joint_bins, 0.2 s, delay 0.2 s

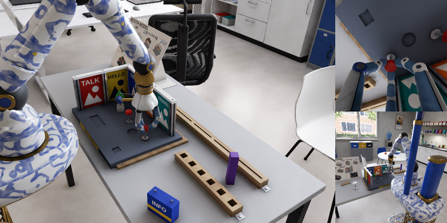R joints 9 34 9 115 -10 32 -23, 472 -8 83, -1 0 -100, 86 51 -1, 22, tips 0 -20 146, 16 9 146, -16 9 146. Torso joints 575. Base. Camera 42 -822 735, 46 71 -54, 85 -53 2

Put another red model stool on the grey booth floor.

128 129 128 127 128 127 128 13 128 128 128 128 128 128 128 128 128 128 128 128 128
